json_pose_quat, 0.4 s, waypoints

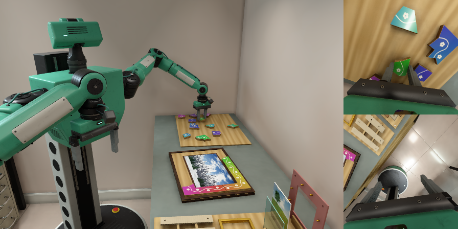R 448 -224 293, 0 -1 -100, 0 -100 1, 110. L 203 787 35, -1 1 -100, -55 -84 0, 38. Base. Camera 981 -581 638, -57 75 -35, 80 60 -1
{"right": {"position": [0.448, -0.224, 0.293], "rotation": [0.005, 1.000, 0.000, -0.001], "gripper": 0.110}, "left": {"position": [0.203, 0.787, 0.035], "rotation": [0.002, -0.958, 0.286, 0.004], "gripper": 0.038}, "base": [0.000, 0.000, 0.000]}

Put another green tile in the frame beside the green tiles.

{"right": {"position": [0.447, -0.225, 0.293], "rotation": [0.000, 1.000, 0.000, -0.001]}, "left": {"position": [0.233, 0.755, 0.066], "rotation": [-0.001, -0.957, 0.290, 0.001], "gripper": 0.028}}
